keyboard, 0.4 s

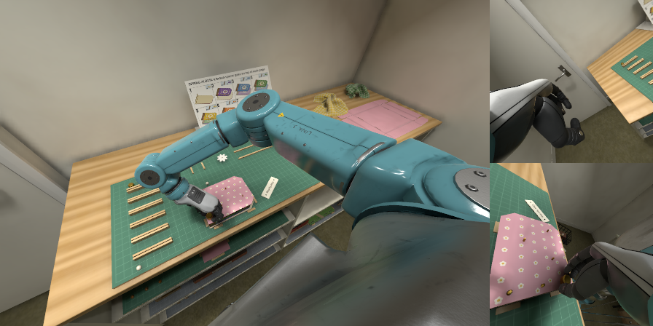R -112 511 254, 0 100 0, 96 0 -29, 22, tips 15 28 125, 24 65 125, 7 65 126. L -516 164 -87, 0 100 0, 60 0 -80, 13, tips 17 -27 107, 17 -67 108, 6 -44 74. Base. Head -37 47. Camera 571, 0 73 68, 100 0 0

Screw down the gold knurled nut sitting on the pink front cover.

R> f1 s1 e1 x21 thumb 0 4 0 index 0 -7 0 middle 0 -9 0 L> x1
